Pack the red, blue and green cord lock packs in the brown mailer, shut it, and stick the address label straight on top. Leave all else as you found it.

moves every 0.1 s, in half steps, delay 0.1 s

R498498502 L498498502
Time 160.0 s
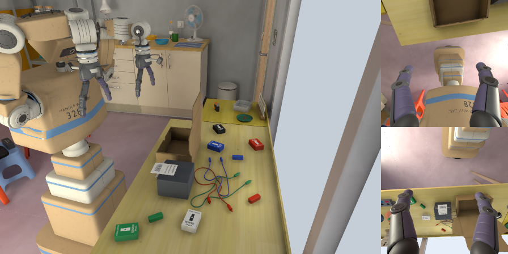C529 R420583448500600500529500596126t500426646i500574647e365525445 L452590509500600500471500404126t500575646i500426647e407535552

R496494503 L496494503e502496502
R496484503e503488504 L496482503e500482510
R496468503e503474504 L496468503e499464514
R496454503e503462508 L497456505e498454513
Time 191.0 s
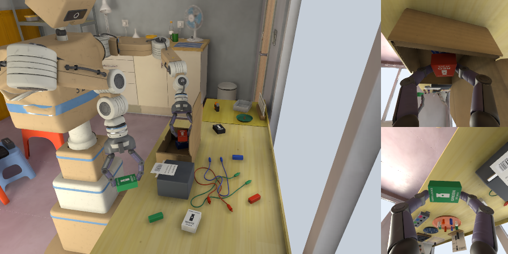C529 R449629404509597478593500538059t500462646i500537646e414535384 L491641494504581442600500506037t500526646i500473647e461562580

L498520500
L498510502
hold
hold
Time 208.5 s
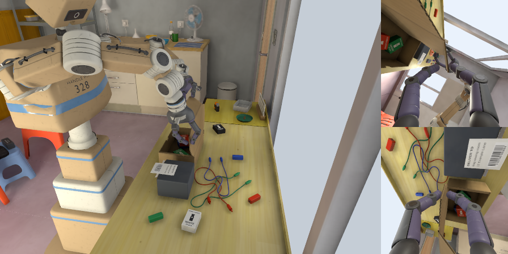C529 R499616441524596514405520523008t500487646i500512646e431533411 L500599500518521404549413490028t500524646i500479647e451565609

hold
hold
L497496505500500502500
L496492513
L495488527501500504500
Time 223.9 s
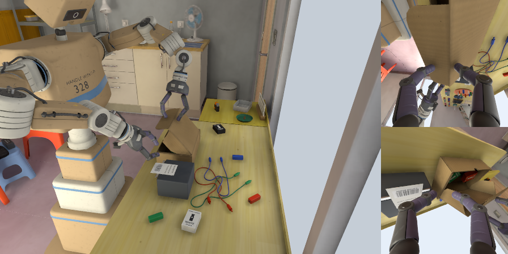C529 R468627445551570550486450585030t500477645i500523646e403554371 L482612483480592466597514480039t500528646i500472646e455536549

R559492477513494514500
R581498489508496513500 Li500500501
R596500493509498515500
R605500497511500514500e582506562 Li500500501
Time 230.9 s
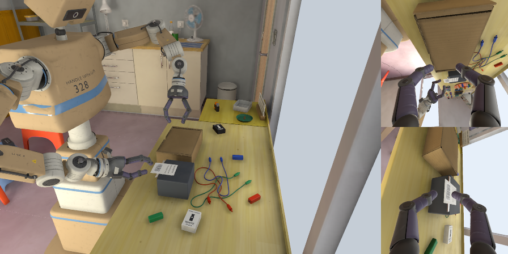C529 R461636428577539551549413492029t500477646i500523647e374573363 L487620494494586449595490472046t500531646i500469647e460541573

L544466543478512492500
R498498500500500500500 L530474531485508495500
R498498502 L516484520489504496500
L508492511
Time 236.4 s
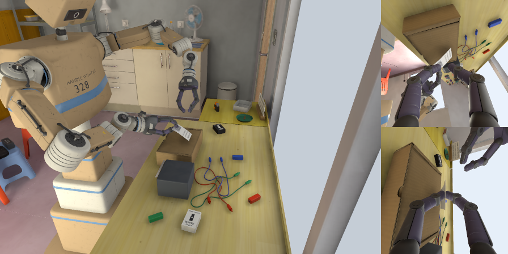C529 R484624483582532547541410490000t500495645i500506646e416593393 L496613503494577437592480467013t500515646i500486647e459541586

hold
hold
hold
R496504501 L499502494
R496510503 L503510485500502500500
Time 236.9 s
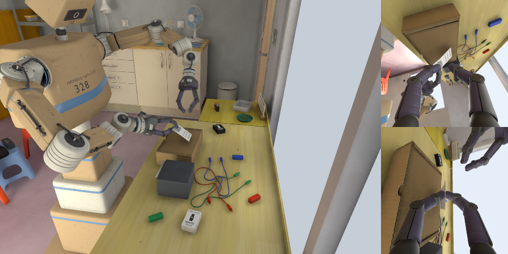C529 R484625482582532547541410490000t500495645i500506646e415594393 L496613502494577437592480467013t500515646i500486647e459541585

R498516502499502504500 L511522470
R498518500499502508500 L518532454500502500500
R498514500503500518500 L521544437500504500500
R498510500507500525500 L522550429
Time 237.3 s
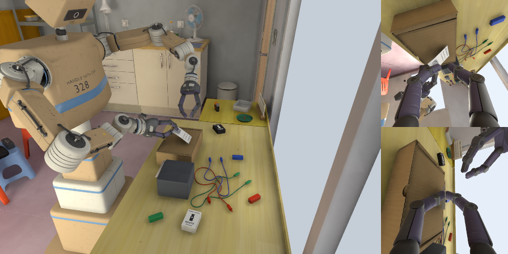C529 R484628483582535546544411490000t500495645i500506646e415595393 L499618496493577437592481466013t500515646i500486647e461545577

R498508500507500529500 L510552433
R498508500507500529500e520464496 L498548443500500498500
R498506500504500522500 L492538467
R498504500502500514500 L491532483
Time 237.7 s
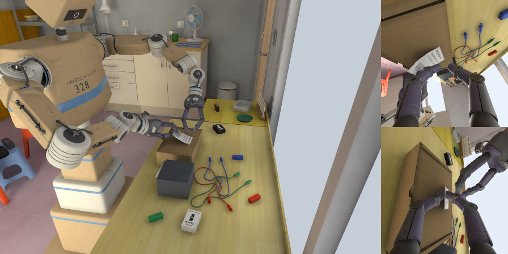C529 R484631483574547548560421485000t500495645i500506646e418589392 L502628482491577437591481464013t500515646i500486647e461555561

L495526495
L496520501500500500500
L496516503
L496512503
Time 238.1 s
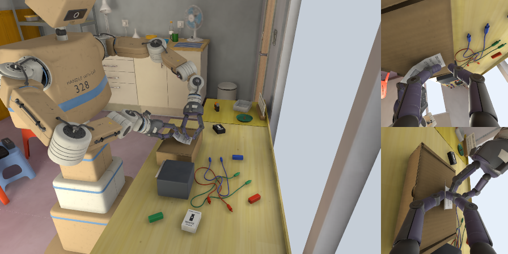C529 R483632482571551549564425484000t500495645i500506646e419587392 L501635480491577437591481464013t500515646i500486647e460560557

L496508503
Li500497501
hold
Li500496502
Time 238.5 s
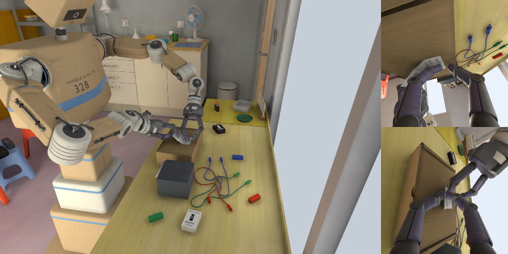C529 R484632482571551549564425484000t500495645i500506646e419587392 L501636480491577437591481464010t500515646i500488645e460561557

Li500495502
hold
R498496502t500508497i500488495 Li500494503
R500494502t500499500i500499500 Li500494503
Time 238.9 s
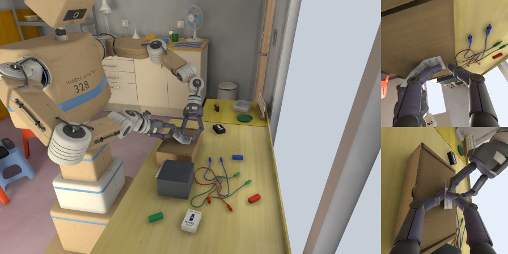C529 R484632482571551549564425484000t500495645i500506646e419587392 L501636480491577437591481464010t500515646i500488645e460561557

Rt500498500i500502500
R502494502t500496500i500504500 Li500493504
Rt500492500i500508500
R498496502t500491500 Li500492504
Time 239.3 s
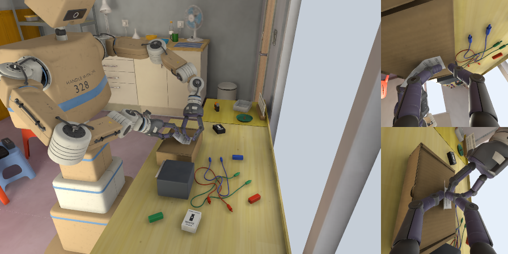C529 R484631482571551549564425484000t500493645i500508646e419587392 L501636480491577437591481464011t500515646i500488645e460561557

Rt500491501
R494496503t500494501 Li500491503
R492496503
Li500491503
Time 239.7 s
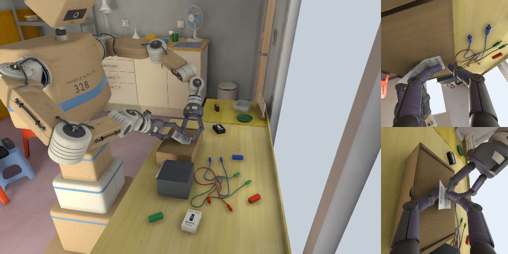C529 R484631482571551549564425484016t500482646i500515647e419587392 L501636480491577437591481464011t500515646i500487646e460561557

R492496503
R492496503t500501500 Li500490504
R492496503t500501499
Rt500502499
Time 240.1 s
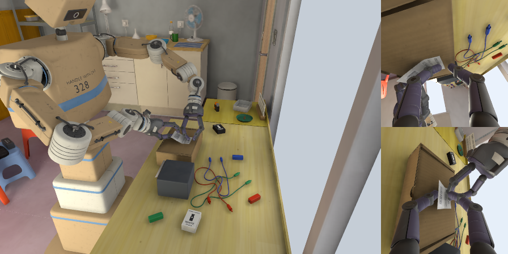C529 R484631483571551549564425484017t500481647i500515647e419587392 L501636480491577437591481464012t500515646i500486646e460561557

R492496501t500502499
R492496501
R492496501500500502500t500502500
Rt500503500 Li500491503
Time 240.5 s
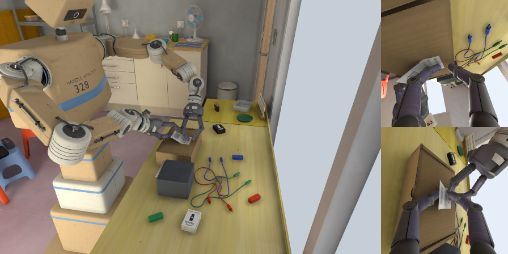C529 R483631483571551549564425484016t500483646i500515647e419587392 L501635480491577437591481464013t500515646i500486647e460561557

R494496503
R494496503t500502499
hold
R494496503
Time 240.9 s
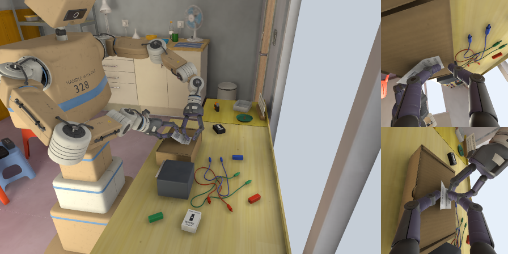C529 R482631483571551549565425484014t500485646i500515647e419587392 L501635480491577437591481464013t500515646i500485647e460561557

R492496501
hold
R492496501
R492496503t500500499
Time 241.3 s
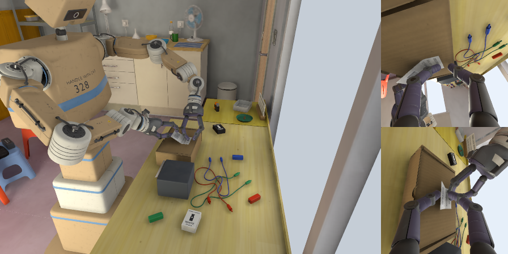C529 R482631483571551549565425484014t500485646i500515647e419587392 L501635480491577437591481464013t500515646i500485647e460561557

R491496504
R492496501t500499501
R492498501
R492496501
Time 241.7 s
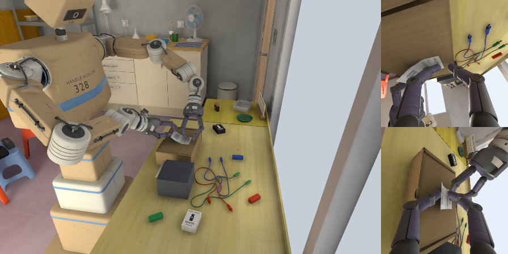C529 R481630483571551549565426484014t500485645i500515647e419587392 L501635480491577437591481464013t500515646i500485647e460561557

R488496500
R481494497
R474490489500496500500
R469484473500492500500 Li500492503
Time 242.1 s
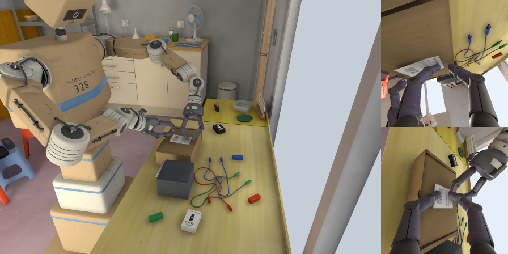C529 R478630483571551549565426484014t500484646i500515647e418587391 L501635480491577437591481464013t500515646i500485647e460561557

R471474454500484500500e465462441
R475464431500474500500e450438426 Li500493502
R478456414500466500500e432428419
R477452409500462500500e422432427
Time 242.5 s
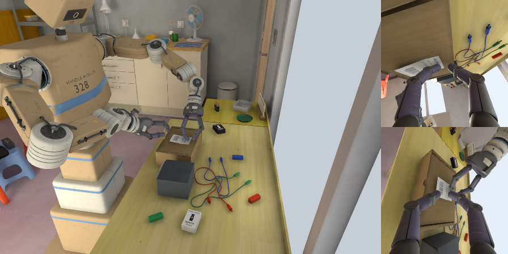C529 R473625474565551556566425491014t500484646i500515647e410580380 L501635480491577437591481464013t500515646i500485647e460561557

R478452411500464500500e424438441
R481458420500468500500 Li500493503
R485468440500474500500 L497508505
R491478459500482500500
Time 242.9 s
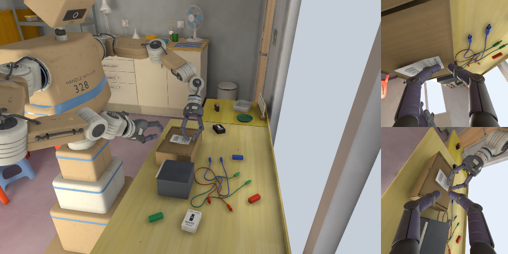C529 R468617456550551570566425507014t500484646i500515647e395568368 L501635480491577437591481464013t500515646i500485646e460561557

R494486479500490502500
hold
hold
hold
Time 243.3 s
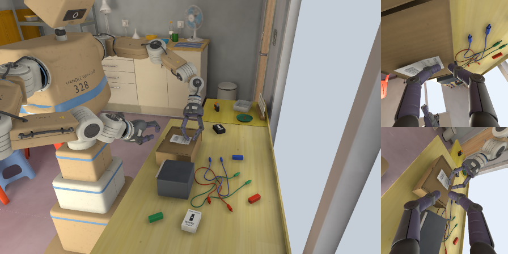C529 R466614451543551575565425513014t500484646i500515647e392565366 L501635480491577437591481464013t500515646i500485646e460561557

hold
hold
hold
R499498504 Li500494504
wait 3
R500498502
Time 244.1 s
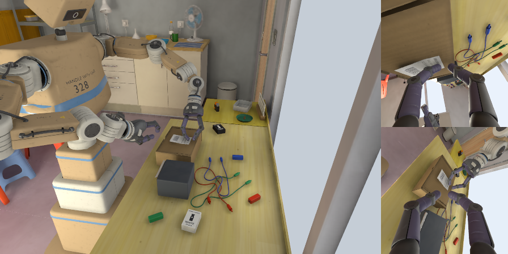C529 R466614451543551574566426513014t500484646i500515647e392565366 L501635480491577437591481464012t500515646i500486647e460561557

L496502503
L496492503i500492503
L492484501504496501500
L481482497509492504500i500494501
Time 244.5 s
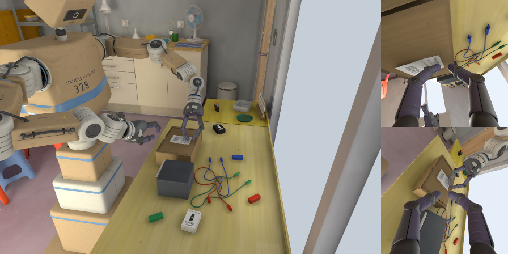C529 R467614451543551574566426513014t500484646i500515647e392565366 L501635480491577437591481464015t500515646i500483649e460560557

L473484495514490508500i500500499
R496496503 L472490493514488508500i500505498
L474494492514488510500i500506498
L475496494514488510500i500504498
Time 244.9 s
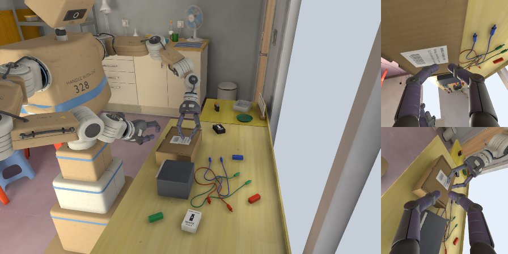C529 R466614451543551574566426513014t500484646i500515647e392565366 L497633478492582444595489470016t500515646i500482648e460556556

L477498496514488508500
L481504497509492504500
L486514501507496503500
L492524501
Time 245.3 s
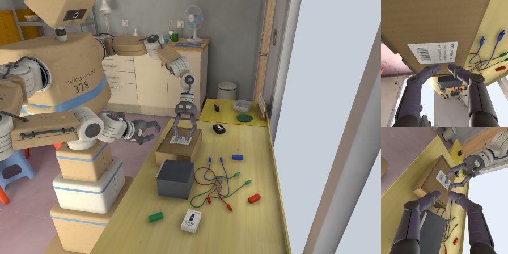C529 R467614451543551574566426513014t500484646i500515647e392565366 L493634477491586450597496476013t500515646i500485647e459554552

L496522503
L499512504
L497502505
L497488505i500501500
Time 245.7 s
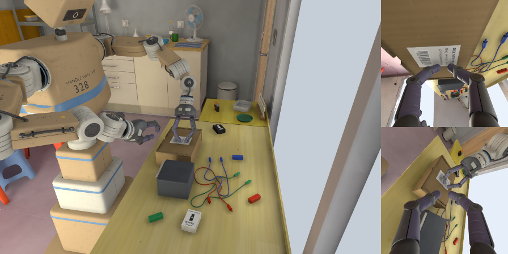C529 R466614451543551574566426513014t500484646i500515647e392565366 L493636477491586450597496476012t500514646i500485646e459556551

L491478506t500501500
L479476508t500501500
L470484512
L470492512
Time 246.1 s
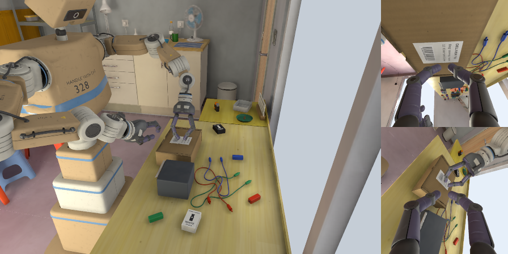C529 R467614451543551574566426513014t500484646i500515647e392565366 L490633478491587451597496476013t500515646i500486646e459553553

L475498509
L481506507
L485516505
L492526503
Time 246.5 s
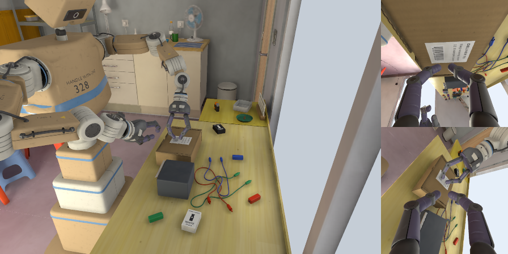C529 R467614451543551574566426513014t500484646i500515647e392565366 L486634479491587451597496476013t500515646i500486646e460552557

L496524503
L498512502
L497502505
L497486505
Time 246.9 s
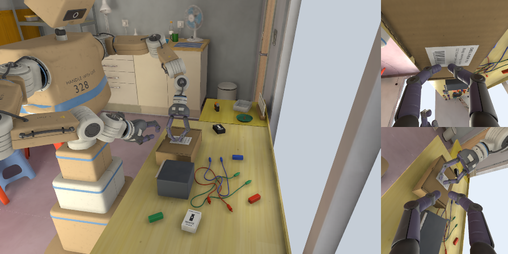C529 R466614451543551574566426513014t500484646i500515647e392565366 L486636479492586450597496476012t500515645i500486646e460554558

L498476511t500496499i500505499
L502474520t500499500i500500501
L503486528
L502502524t500502501i500497501
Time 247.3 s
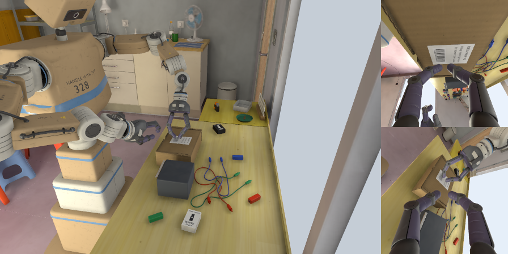C529 R467614451543551574566426513014t500484646i500515647e392565366 L486633482491587451597496476009t500513645i500488646e461552560

L501516514
L499526506
L498522502
L496512503
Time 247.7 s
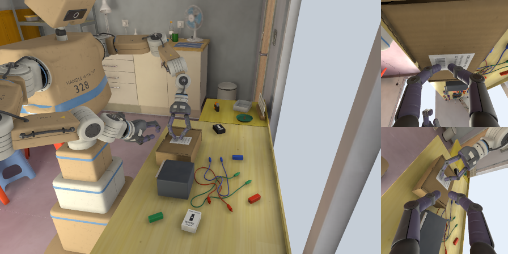C529 R467614451543551574566426513014t500484646i500515647e392565366 L487636484491587451597496476012t500514646i500485647e461553562

L497502505
L497486505
L498476511t500501500
L502476520e500482512
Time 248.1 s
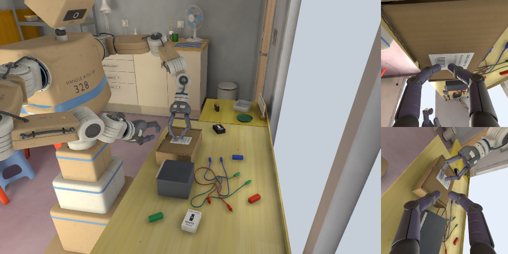C529 R467614451543551574566426513014t500484646i500515647e392565366 L487635484491587451597496476013t500515646i500485647e461553562

L503488528e501486514
L500502522
L501514514
L499526506
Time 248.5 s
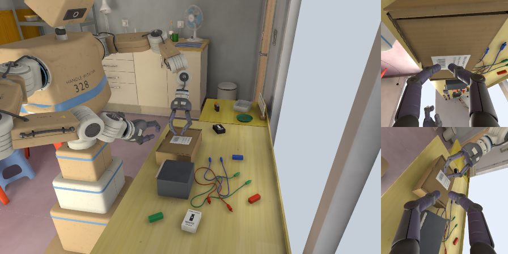C529 R467614451543551574566426513014t500484646i500515647e392565366 L488634488491587451597496476014t500515646i500485647e461550565

L498524502
hold
L497502505
L499486504
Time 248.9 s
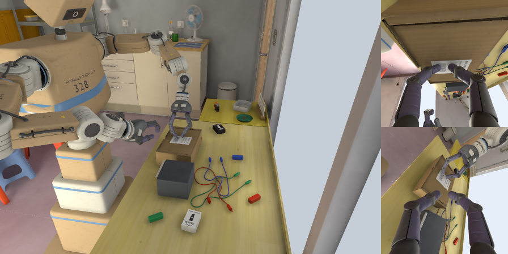C529 R466614451543551574566426513014t500484646i500515647e392565366 L488636488491586450597496476013t500515646i500486646e461552565

L499470504t500499501
L498456502
L494464503
L496480501
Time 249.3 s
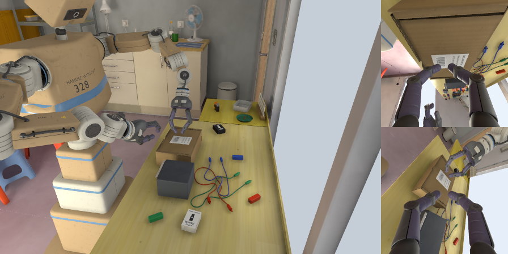C529 R467614451543551574566426513014t500484646i500515647e392565366 L488631489491587451597496476013t500515647i500485647e461549566

hold
hold
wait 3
L497498505
L497498507
